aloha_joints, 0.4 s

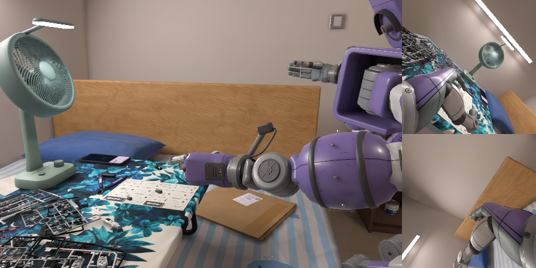R joints 62 -20 -17 139 -13 -72 93, 563 -14 537, 66 74 15, 75 -65 -12, 96, tips 15 -12 123, 21 106 124, 4 106 125, -13 107 122. L joints -43 32 64 121 43 9 113, 320 555 342, 93 -31 -19, -31 -95 1, 30, tips 16 -14 111, 17 -74 108, 6 -44 74, -10 -40 66. Torso joints 191. Camera -267 903 563, 82 -51 -24, -53 -85 1
[-0.754, 0.554, 1.111, 2.104, 0.745, 0.154, 1.974, 0.31, 0.016, -0.014, 0.111, 0.017, -0.074, 0.108, 0.006, -0.044, 0.074, -0.010, -0.040, 0.066, 1.087, -0.349, -0.305, 2.425, -0.219, -1.248, 1.628, 1.00, 0.015, -0.012, 0.123, 0.021, 0.106, 0.124, 0.004, 0.106, 0.125, -0.013, 0.107, 0.122, 0.191]

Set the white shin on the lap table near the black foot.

[-0.571, 0.767, 1.153, 1.992, 0.657, -0.416, 1.884, 0.12, 0.017, -0.026, 0.106, 0.018, -0.064, 0.106, 0.006, -0.044, 0.074, -0.010, -0.040, 0.066, 1.087, -0.349, -0.305, 2.425, -0.219, -1.247, 1.628, 1.00, 0.015, -0.012, 0.123, 0.021, 0.106, 0.124, 0.004, 0.106, 0.125, -0.013, 0.107, 0.122, 0.191]
